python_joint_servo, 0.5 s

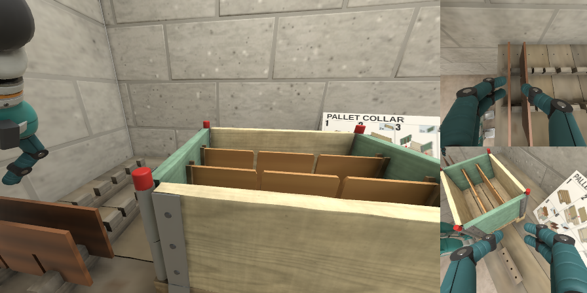R joints 44 120 -48 99 -24 58 -162, 407 -439 1099, 39 54 -74, 81 -58 0, 34, tips 0 -26 145, 12 25 147, -12 25 147. L joints 86 75 -84 129 -107 104 63, 366 348 953, 9 53 -84, 99 -16 0, 25, tips 0 21 146, 12 -20 147, -12 -21 147. Torso joints 482. Base. Head 3 20. Camera 201 5 1078, 94 5 -34, 5 -100 0
right.servo_j([0.775, 2.090, -0.835, 1.728, -0.410, 1.018, -2.826])
right.gripper.move(0.034)
right.move_thumb(0.000, -0.026, 0.145)
right.move_index(0.012, 0.025, 0.147)
right.move_middle(-0.012, 0.025, 0.147)
left.servo_j([1.508, 1.315, -1.468, 2.254, -1.862, 1.812, 1.105])
left.gripper.move(0.025)
left.move_thumb(0.000, 0.021, 0.146)
left.move_index(0.012, -0.020, 0.147)
left.move_middle(-0.012, -0.021, 0.147)
torso.move(0.482)
base.move(0.000, 0.000, 0.000)
head.move(0.051, 0.350)

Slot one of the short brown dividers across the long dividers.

right.servo_j([0.776, 2.092, -0.835, 1.729, -0.409, 1.018, -2.827])
right.move_thumb(0.000, -0.027, 0.146)
right.move_middle(-0.012, 0.026, 0.147)
left.servo_j([1.483, 1.319, -1.514, 2.239, -1.884, 1.777, 1.160])
left.move_middle(-0.012, -0.020, 0.147)
head.move(0.049, 0.350)
